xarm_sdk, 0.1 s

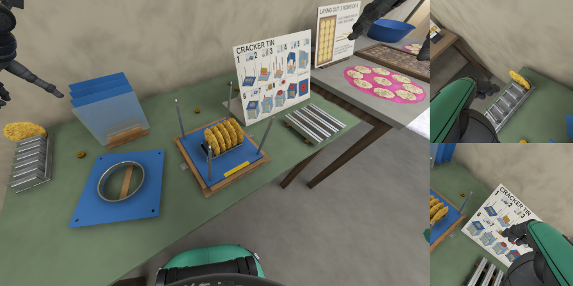R 443 -379 370, 0 1 -100, 87 49 1, 96, tips 15 -12 123, 21 106 124, 4 106 125, -13 107 122, -28 104 102. L 548 419 226, 16 0 -99, 4 -100 1, 96, tips 15 18 120, 21 -110 122, 4 -112 122, -12 -113 119, -28 -110 98. Base. Head -7 42. Camera 152 -10 474, 61 -9 -78, -12 -99 2
right.set_servo_cartesian([442.7, -378.5, 370.4, 179.6, -0.2, 119.1])
right.set_gripper_position(850)
right.move_thumb(15.0, -12.0, 123.1)
right.move_index(21.1, 105.7, 124.2)
right.move_middle(4.0, 106.3, 125.3)
right.move_ring(-12.5, 106.7, 121.6)
right.move_little(-28.1, 104.4, 102.2)
left.set_servo_cartesian([548.3, 418.6, 225.8, 179.4, -9.2, 2.4])
left.set_gripper_position(850)
left.move_thumb(15.4, 18.4, 119.6)
left.move_index(21.2, -109.9, 122.5)
left.move_middle(4.1, -112.3, 121.9)
left.move_ring(-12.2, -113.2, 118.6)
left.move_little(-28.0, -110.2, 98.2)
base.move(0.0, 0.0, 0.0)
head.move(-7.0, 42.2)

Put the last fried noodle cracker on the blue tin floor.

right.set_servo_cartesian([442.8, -378.7, 370.2, 179.5, -0.2, 119.1])
left.set_servo_cartesian([560.5, 487.2, 219.1, 179.6, -10.8, 12.4])
left.move_thumb(15.2, 18.6, 119.5)
left.move_index(21.4, -113.9, 119.7)
left.move_middle(4.1, -112.7, 121.6)
left.move_little(-28.0, -109.5, 98.6)
base.move(-0.1, 0.0, 0.0)
head.move(-7.0, 42.1)
